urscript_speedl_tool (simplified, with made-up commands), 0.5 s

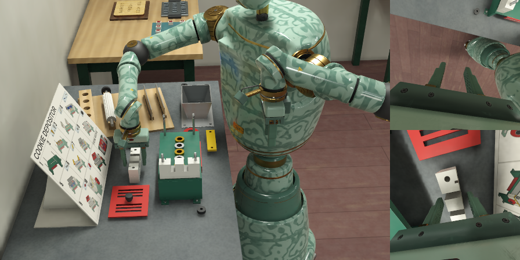R -231 1084 1431, 1 100 0, -100 1 -3, 54. L 178 797 1152, 1 100 0, -2 0 100, 42. Base. Camera 1125, -1 56 83, 100 2 0

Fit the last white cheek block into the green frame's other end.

right: speedl(in_tool([0.000, -0.001, 0.001, 0.00, 0.00, 0.00]), a=5)
right: rq_move(209)
left: speedl(in_tool([0.000, 0.000, 0.000, 0.00, 0.00, 0.00]), a=5)
left: rq_move(157)
set_base([0.000, 0.000, 0.000])
